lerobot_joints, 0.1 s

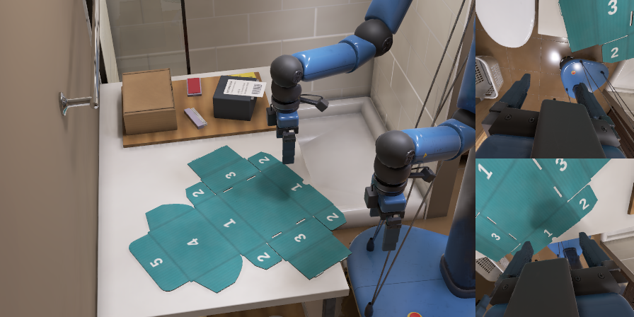R joints -36 28 77 0 -105 36, 499 90 972, 0 0 -100, 0 -100 0, 94. L joints 36 -5 120 0 -115 -36, 330 399 971, 0 0 -100, 0 -100 0, 94. Torso joints 792. Base. Camera 716 1410 2057, -6 -76 -64, -99 10 -3
{"right_j1.pos": -36.2, "right_j2.pos": 27.8, "right_j3.pos": 76.7, "right_j4.pos": 0.0, "right_j5.pos": -104.5, "right_j6.pos": 36.2, "right_grip.pos": 100, "left_j1.pos": 36.3, "left_j2.pos": -4.8, "left_j3.pos": 120.3, "left_j4.pos": 0.0, "left_j5.pos": -115.2, "left_j6.pos": -36.3, "left_grip.pos": 100, "t1.pos": 791.7, "forward.pos": 0.0, "left.pos": 0.0, "turn_left.pos": 0.0}

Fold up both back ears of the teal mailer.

{"right_j1.pos": -36.2, "right_j2.pos": 27.6, "right_j3.pos": 77.2, "right_j4.pos": 0.0, "right_j5.pos": -104.7, "right_j6.pos": 36.2, "right_grip.pos": 100, "left_j1.pos": 36.4, "left_j2.pos": -5.0, "left_j3.pos": 120.6, "left_j4.pos": 0.0, "left_j5.pos": -115.3, "left_j6.pos": -36.4, "left_grip.pos": 100, "t1.pos": 791.7, "forward.pos": 30.5, "left.pos": 29.2, "turn_left.pos": 3.5}
